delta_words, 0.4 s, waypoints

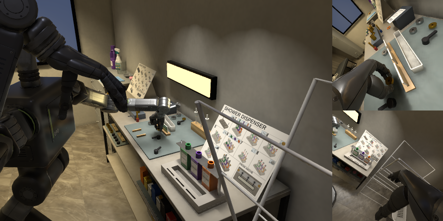R -159 188 483, 0 100 0, 90 0 43, 96, tips 15 -12 123, 21 106 124, 4 106 125, -13 107 122, -28 104 102. L -58 685 1401, 0 100 0, 47 0 -88, 19, tips 15 -30 124, 24 -64 125, 6 -64 125, -10 -41 57, -21 -41 51. Base. Camera 736, -1 37 93, 100 2 0

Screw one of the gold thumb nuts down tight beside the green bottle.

R right 1 near 1 tipaway 0t500500500 L right 44 up 14 near 73 cw 6 close 15t502483495i499509497m500508497r499499499l500500500 B500500500
